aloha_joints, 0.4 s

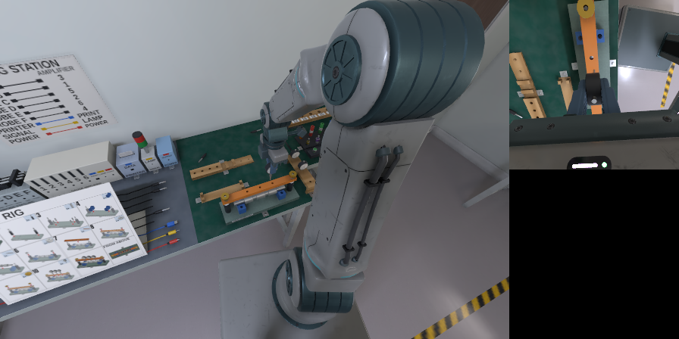R joints 10 11 13 128 -4 42 -97, 427 15 226, 0 0 -100, -97 -23 0, 18. Torso joints 568. Base. Head -9 52. Camera -2 139 773, 61 -9 -78, -15 -99 0
[0.168, 0.187, 0.232, 2.232, -0.072, 0.726, -1.685, 0.16, 0.568, 0.000, 0.000, 0.000, -0.149, 0.900]

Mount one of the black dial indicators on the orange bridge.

[-0.002, 0.230, 0.296, 2.257, -0.108, 0.665, -1.424, 0.00, 0.568, 0.000, 0.000, 0.000, -0.146, 0.900]
